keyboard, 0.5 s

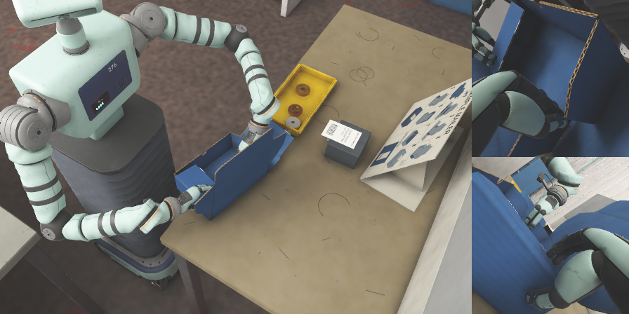R -88 1096 590, 50 84 20, 64 -51 58, 50, tips 13 10 105, 17 73 105, 3 73 105. L 53 1127 763, 22 97 -11, 74 -10 67, 0, tips 15 -31 105, 18 -40 104, 3 -39 102. Base. Camera 2063, 0 83 56, 100 0 0

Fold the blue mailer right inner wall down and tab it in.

R> x3 L> d1 f1 w3 k12 e4 j5
